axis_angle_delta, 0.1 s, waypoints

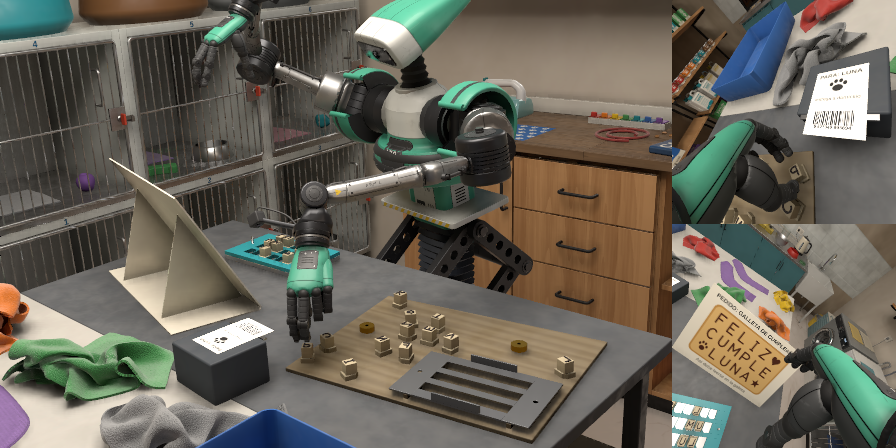R 479 -131 425, 0 0 -100, 100 0 0, 96, tips 15 -12 123, 21 106 124, 4 106 125, -13 107 122, -28 104 102. L 647 408 67, 0 0 -100, -65 -76 0, 31, tips 14 -24 124, 24 -70 126, 7 -70 126, -10 -40 66, -22 -39 60. Base. Camera 1272 1498 667, -52 -80 -32, -83 56 -6

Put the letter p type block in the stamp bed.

right position: -0.1 0.0 0.0; rotation: 0.57 -0.74 -0.35 0.1
left position: -0.1 0.2 -1.4; rotation: -0.20 0.17 -0.97 0.2; gripper: 3.0; thumb: 0.0 0.0 0.0; ring: 0.0 0.0 -0.1; little: 0.0 0.0 0.0
base: 0.0 0.0 0.0
